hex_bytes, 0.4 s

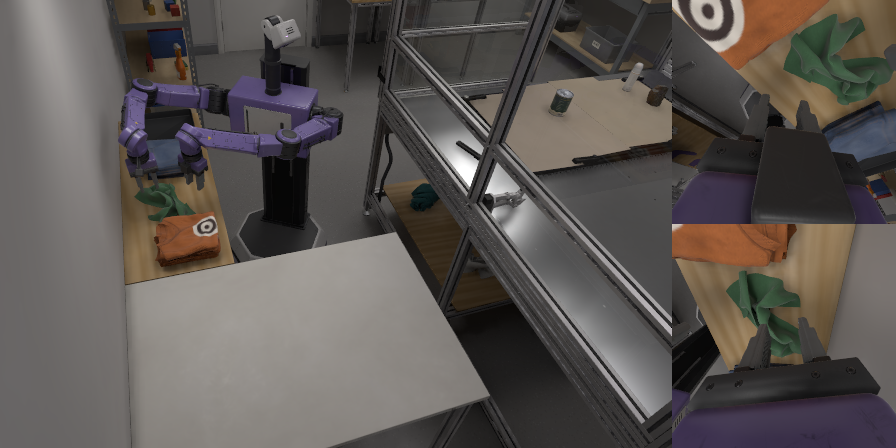R -586 1167 1325, 5 100 2, -89 5 -45, 40. L -429 1166 1354, -5 100 4, -86 -6 50, 41. Base. Camera 1329, 5 70 71, 100 -7 0

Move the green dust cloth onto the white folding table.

8127FD80080080080092D8047F57F680080080091B8FE7F9744
